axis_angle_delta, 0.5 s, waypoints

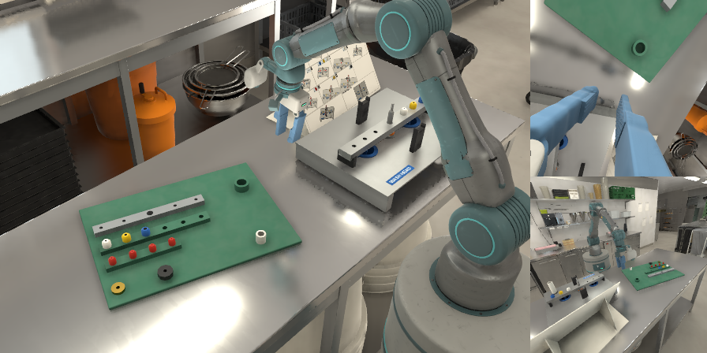R 635 153 179, 10 3 -99, 94 33 11, 33. Base. Camera -457 710 1041, 70 -32 -64, -42 -91 1

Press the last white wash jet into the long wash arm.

position: -1.3 19.6 -4.7; rotation: 0.96 -0.25 0.14 0.4
base: 0.0 0.0 0.0
